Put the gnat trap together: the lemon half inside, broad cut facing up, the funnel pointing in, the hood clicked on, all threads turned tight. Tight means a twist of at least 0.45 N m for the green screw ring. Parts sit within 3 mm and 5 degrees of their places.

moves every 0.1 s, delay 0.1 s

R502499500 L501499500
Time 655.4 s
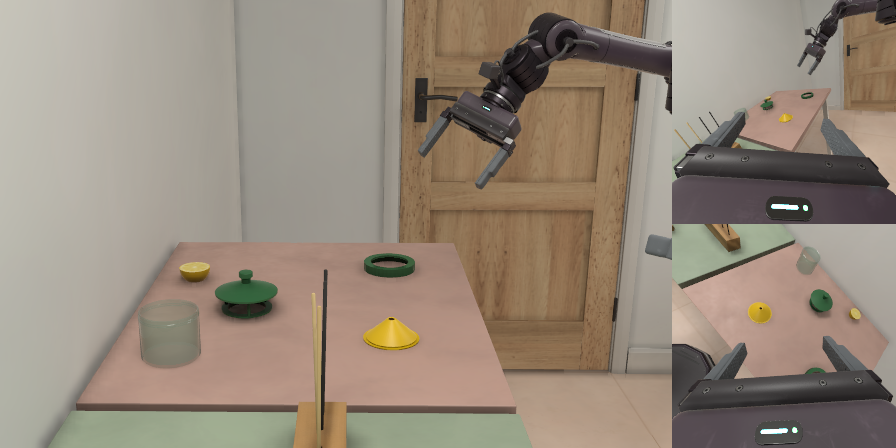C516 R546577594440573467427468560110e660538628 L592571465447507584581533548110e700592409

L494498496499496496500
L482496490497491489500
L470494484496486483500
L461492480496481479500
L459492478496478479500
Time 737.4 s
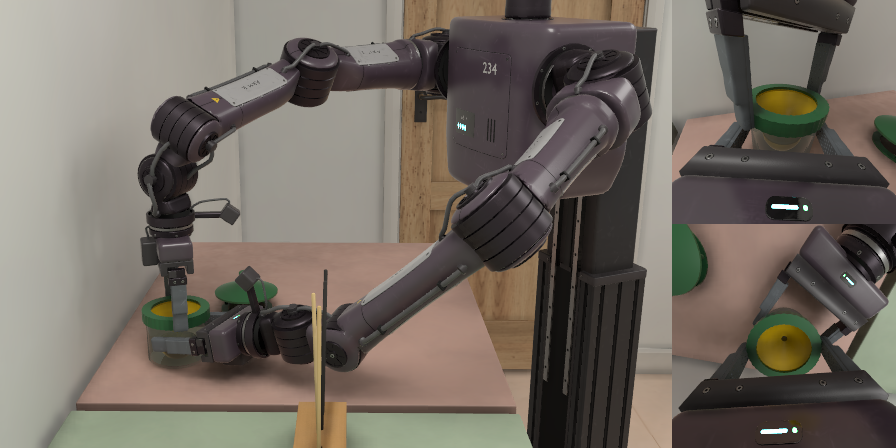C516 R438621541500600500525500403099e487536596 L437627542412517544544500590089e547566481

R502499503500516500500
R501500503500512501500
hold
L500499500500494500500
hold
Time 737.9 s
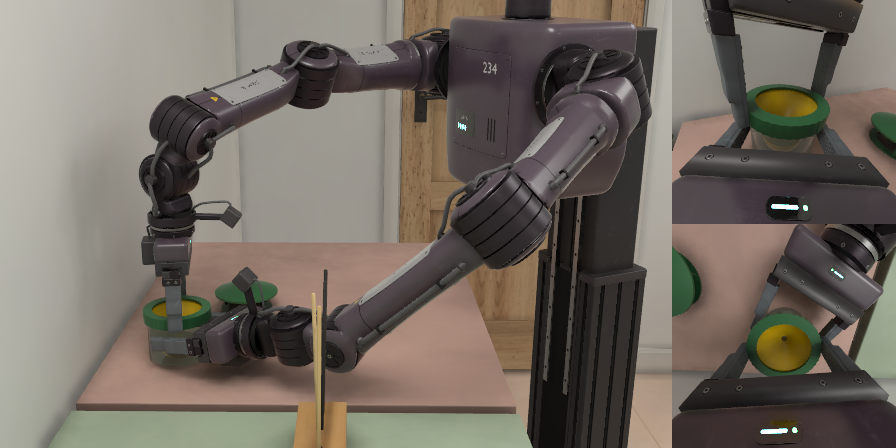C516 R439621541500600500512500401099e488537595 L437627542413517547548500588089e547565481

L500499500
R500499503499503500500
R500499503500501500511
R501500503500501501500
hold
R501500503499503500500
hold
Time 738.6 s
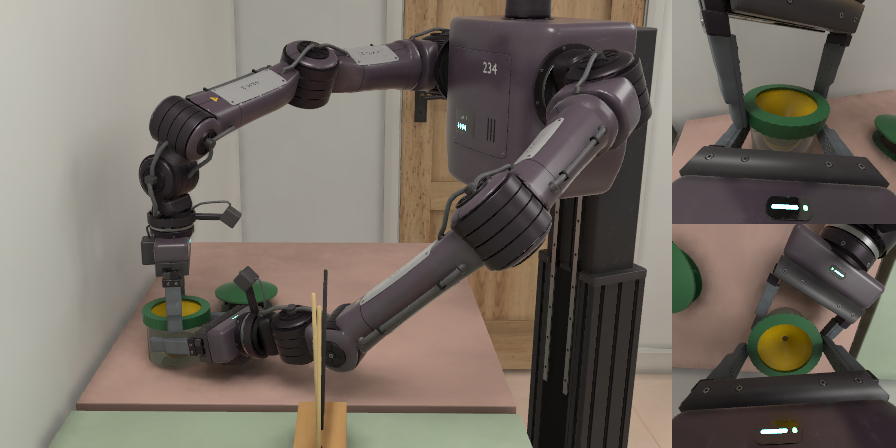C516 R438621541500600500513500401110e488537595 L436627541411517542543500590089e547566481

hold
hold
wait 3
R504499504
hold
hold
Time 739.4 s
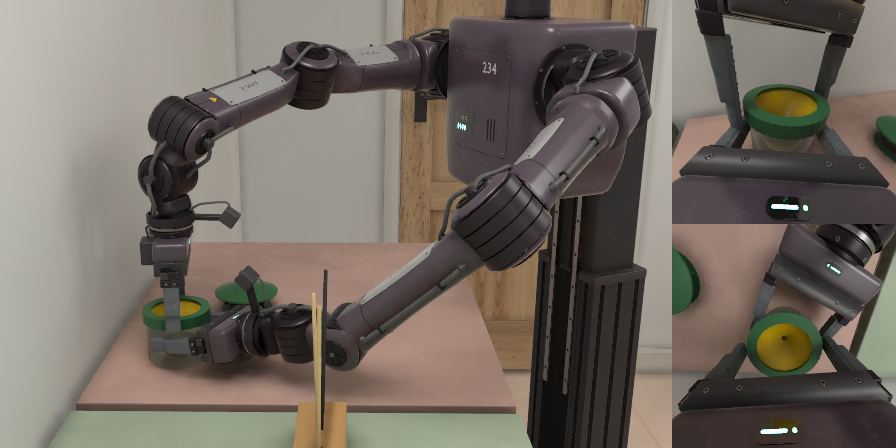C516 R438621541500600500512500401110e487537596 L437627541411517542543500590089e547566481

R503499503
hold
hold
R503483504500497500500e497486503
R504469506499492501460e492475514
R506473512496479501460
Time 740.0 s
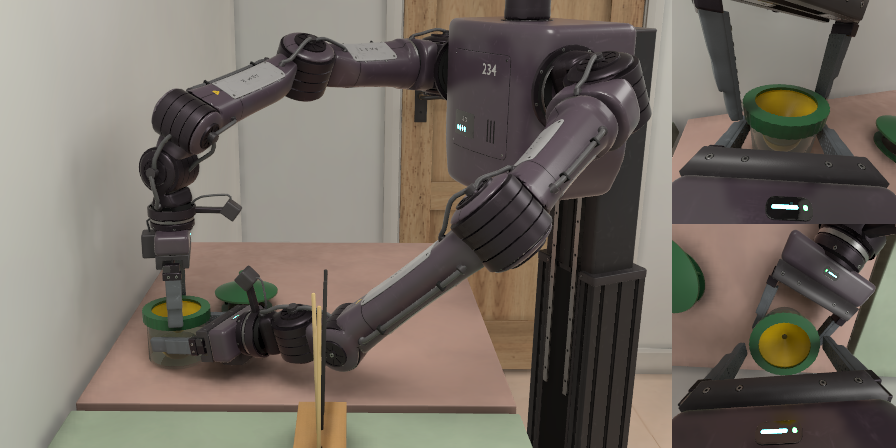C516 R439617541499600500516500401110e486534598 L437627541411517542543500590089e547566481

R508484516494465501460
R508492519493457503500
R508495519493454504500
R509497519493452506460
R510497518492452507460 L501499501
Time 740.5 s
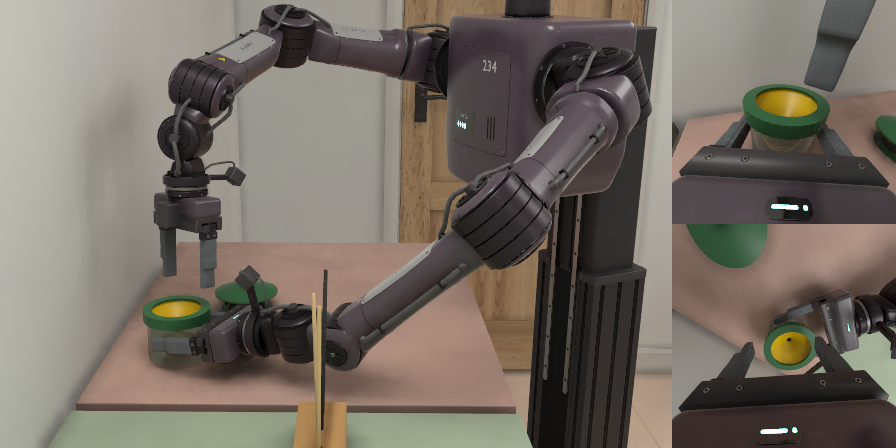C516 R442610550499599487577493437080e477523621 L437627541411517542543500590089e547566482

R509497518492453509471
R509497518492453511500
R509497519493453512500
R509497518493453514500e504491530
R509498518493453515500e506490530
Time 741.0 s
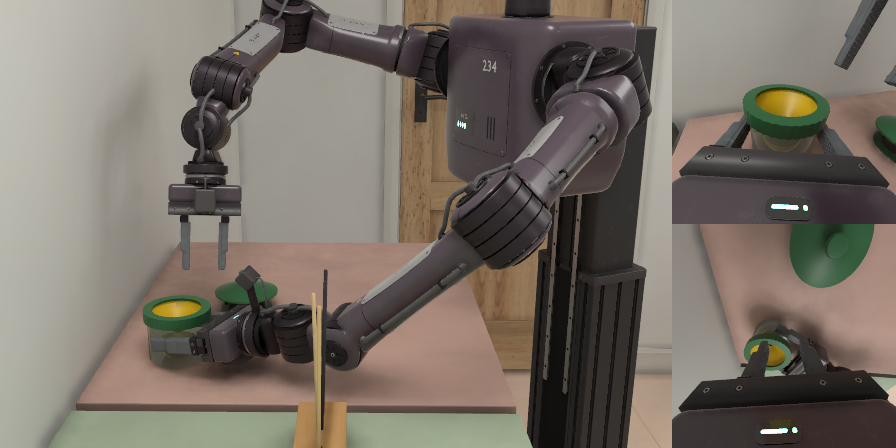C516 R447609560498595469594512531044e477517647 L437627542411517542543500590089e547566482

R509497518493455517500e507492529
R509497518493455518500e508497531
R509497518493455519500e508505534
R508497518493456521500e508514535
R508496518493457523500e510514534
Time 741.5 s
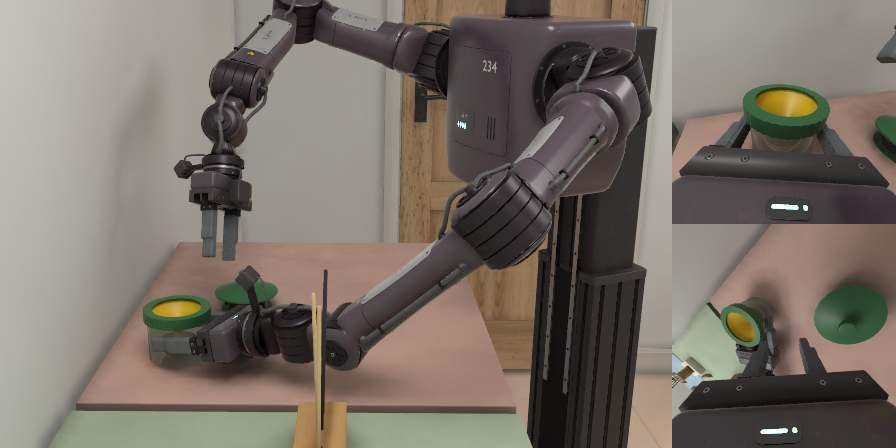C516 R452607570497589455529544585044e482518667 L437627542411517542543500590089e547566482

R509497518493457524500e512514533
R509496517493458525500e514513532
R509497518493459527500e516514530
R509497518493460528500e518513530
R509497518494461529500e519516529
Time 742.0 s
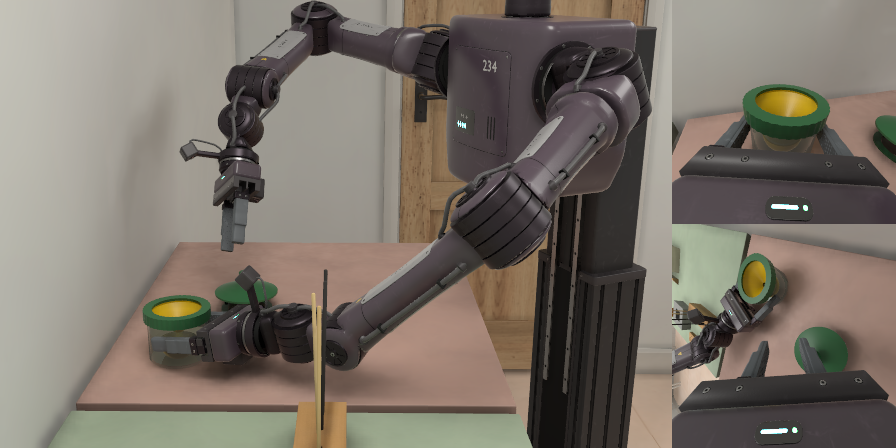C516 R456606579497582442449548571044e489523682 L437627542411517542543500590089e547566482

R509497517494461531500
R509500516494464531500
R508503515494468529500
R506510512495476522500
R504518507497485513500e503512504
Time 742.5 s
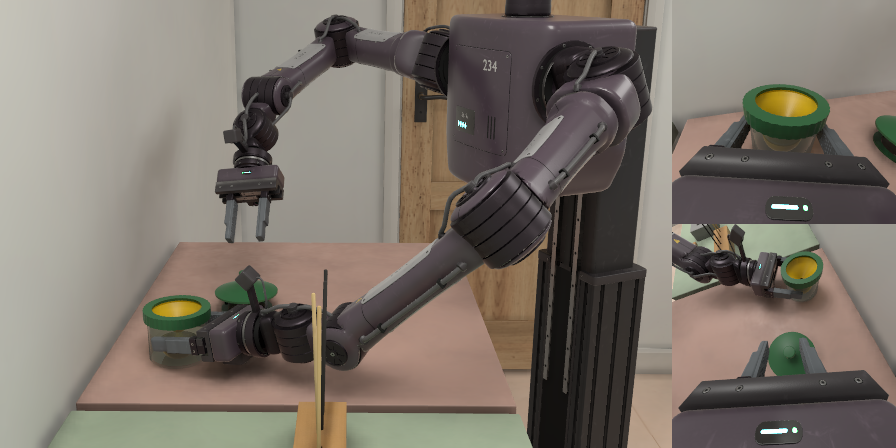C516 R460607588496571430401506512044e502532697 L437627542411517542543500590089e547566482

R502516503499493507500
hold
hold
hold
hold
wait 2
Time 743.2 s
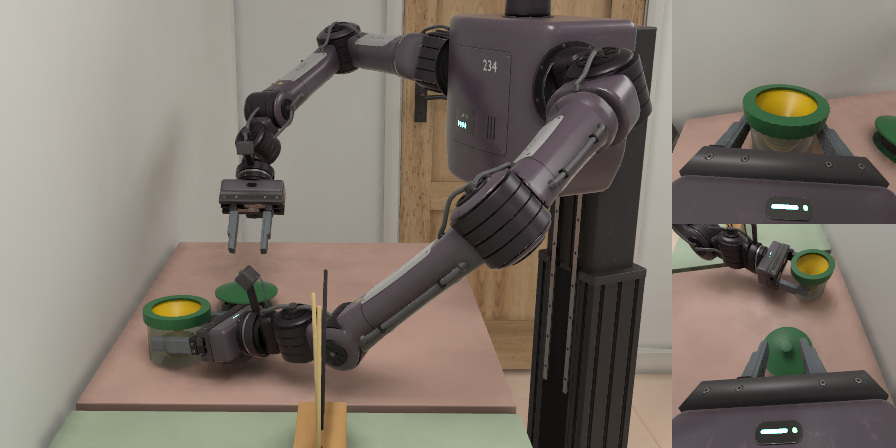C516 R460612589496571429400500505044e503534698 L437627542411517542543500590089e547566482

hold
R501499497
R500499496
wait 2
R502501499
R501509496
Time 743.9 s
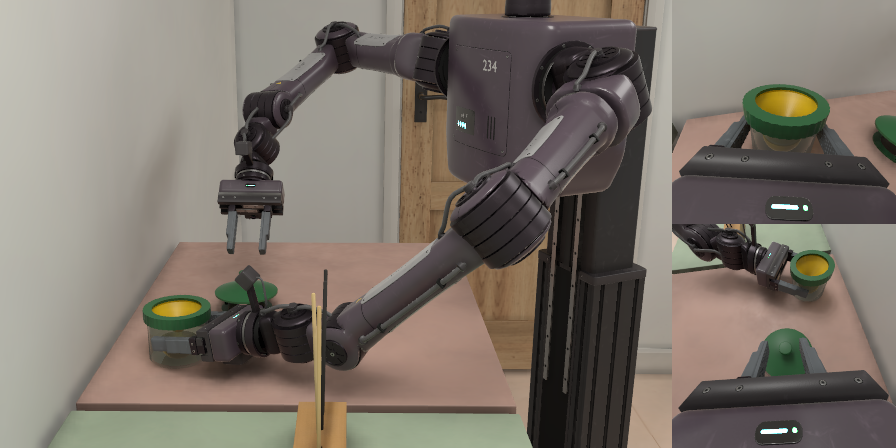C516 R460612588496571429400500505044e502534697 L437627542411517542543500590089e547566482

R500517494
R501520493500499500500
R501518493
R501514494
R501509497
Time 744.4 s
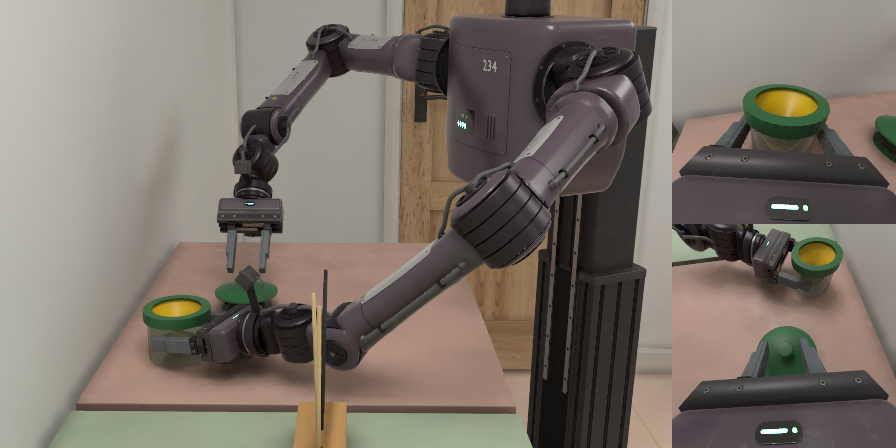C516 R460621585497571429400500504044e496536692 L437627542411517542543500590089e547566482

R501504499
R501500499
hold
R502499499500500500471
hold
R501499500
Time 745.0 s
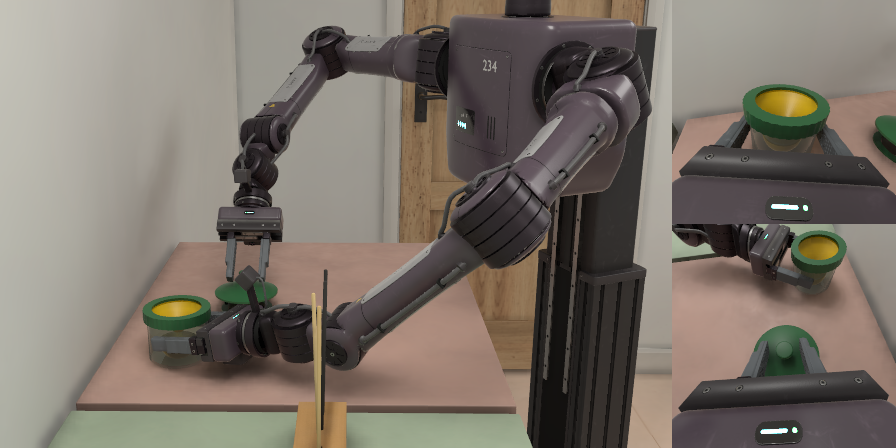C516 R460623585497571429400500505044e496536692 L437627542411517542543500590089e547566482

hold
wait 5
R502499499500500500490
hold
R501499500
R501499500
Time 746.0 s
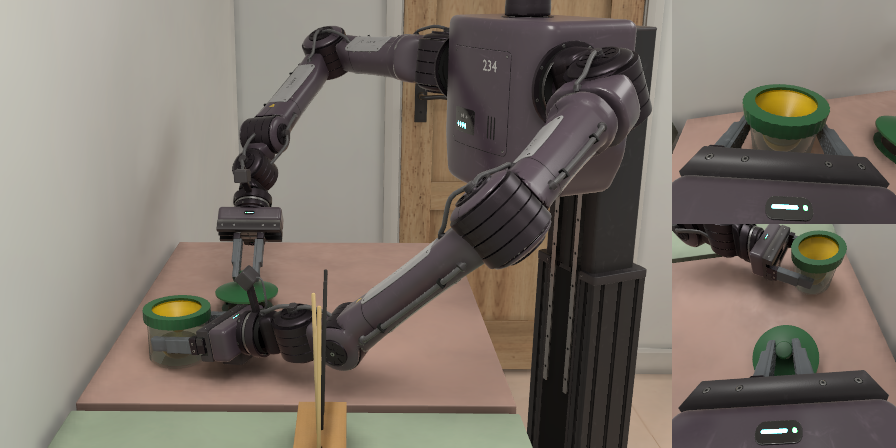C516 R460623585497570429400500505022e496536692 L437627542411517542543500590089e547566482

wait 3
R501482500
R501464498
R497452489501502500500
R492450478501504500500e491484490
R485459464500506500500e479482476
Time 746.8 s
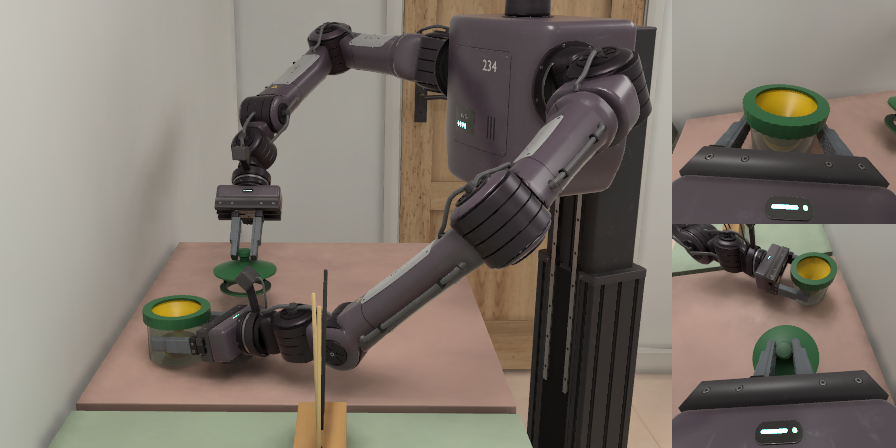C516 R458607582495571430400500507022e497532692 L437627542411517542543500590089e547566482

R480472452500507500500
R477483446500508500500
R476490445500509501500
R476494445499510501500
R478497447499509501500
